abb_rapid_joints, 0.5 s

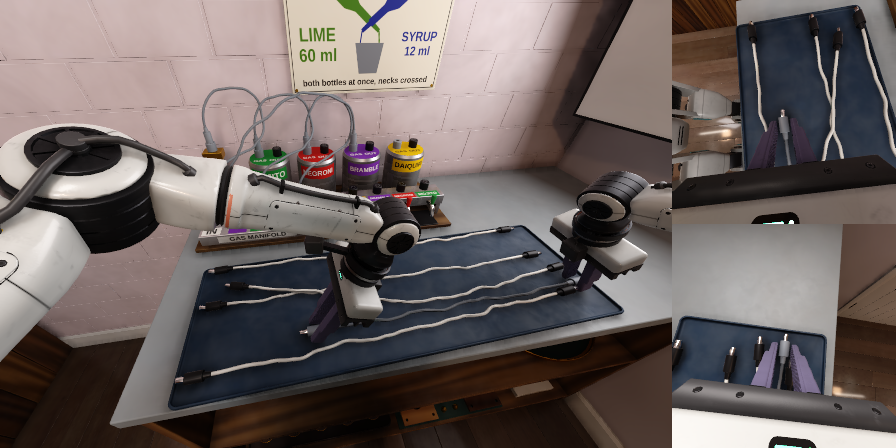R joints 108 75 -123 95 68 -82 -71, 434 -577 22, 3 -43 -90, -100 -8 0, 24. L joints 100 -9 -112 80 104 -94 0, 384 1 23, -3 42 -91, 100 8 0, 24. Torso joints 311. Base. Camera 154 -9 470, 76 -8 -65, -11 -99 0
T_ROB_R: MoveAbsJ [108.0,75.3,-122.6,95.0,68.4,-81.7,-71.3], vmax, fine, tool0;
T_ROB_R: g_MoveTo 24.2;
T_ROB_L: MoveAbsJ [99.5,-9.4,-111.5,80.3,103.9,-94.3,0.2], vmax, fine, tool0;
T_ROB_L: g_MoveTo 24.3;
Set_torso [311.2];
Set_base [0.0,0.0,0.0];

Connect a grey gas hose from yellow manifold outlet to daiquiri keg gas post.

T_ROB_R: MoveAbsJ [108.0,75.4,-122.6,95.1,68.3,-81.7,-71.2], vmax, fine, tool0;
T_ROB_R: g_MoveTo 0.3;
T_ROB_L: g_MoveTo 0.3;
Set_base [-0.1,0.0,0.0];
